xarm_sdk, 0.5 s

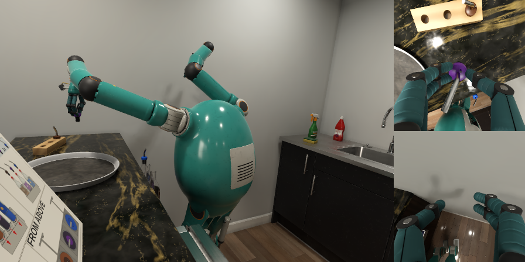R 439 -240 1391, 68 0 -73, -1 -100 -1, 50, tips 0 -34 146, 12 33 147, -12 33 147. L 456 474 1180, 4 2 -100, 66 -75 1, 21, tips 0 19 144, 12 -19 146, -12 -20 145. Base. Camera -767 849 1373, 70 -69 -22, -69 -72 5
right.set_servo_cartesian([439.4, -239.6, 1390.7, -179.4, -42.9, -1.2])
right.set_gripper_position(338)
right.move_thumb(0.0, -34.1, 145.7)
right.move_index(11.5, 33.1, 146.8)
right.move_middle(-11.5, 33.1, 146.8)
left.set_servo_cartesian([455.8, 473.8, 1180.3, 179.2, -2.3, 41.1])
left.set_gripper_position(144)
left.move_thumb(0.0, 18.7, 143.7)
left.move_index(11.5, -19.2, 146.1)
left.move_middle(-11.5, -20.2, 144.9)
base.move(0.0, 0.0, 0.0)

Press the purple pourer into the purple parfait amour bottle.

right.set_servo_cartesian([439.6, -239.7, 1390.3, -179.4, -42.9, -1.2])
right.set_gripper_position(341)
right.move_thumb(0.0, -34.4, 146.0)
right.move_index(11.5, 33.5, 146.9)
right.move_middle(-11.5, 33.5, 146.9)
left.set_servo_cartesian([455.9, 473.9, 1179.9, 179.2, -2.2, 41.2])
left.set_gripper_position(40)
left.move_thumb(0.0, -10.6, 128.8)
left.move_index(11.5, 9.3, 133.2)
left.move_middle(-11.5, 0.8, 136.8)
base.move(-46.5, -35.0, 3.6)
